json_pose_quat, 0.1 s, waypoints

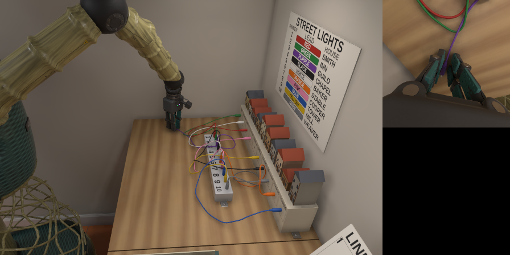R 748 92 24, -2 3 -100, -83 -56 1, 17. Base. Camera 483 -939 718, 27 79 -55, 95 -32 1
{"arm": {"position": [0.748, 0.092, 0.024], "rotation": [0.006, -0.882, 0.470, 0.017], "gripper": 0.017}, "base": [0.000, 0.000, 0.000]}

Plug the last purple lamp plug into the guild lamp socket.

{"arm": {"position": [0.748, 0.092, 0.019], "rotation": [0.007, -0.882, 0.471, 0.017]}}
